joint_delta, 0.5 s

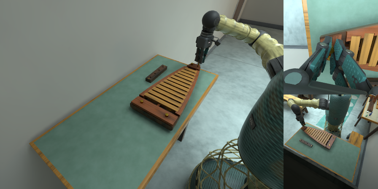R joints 141 102 59 139 -80 -110 -102, 395 -463 109, -1 1 -100, 59 81 0, 9. Torso joints 473. Base. Camera 492 467 587, 22 -71 -67, -96 -29 0

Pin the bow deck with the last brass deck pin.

R496508496511473506497491 B500500500
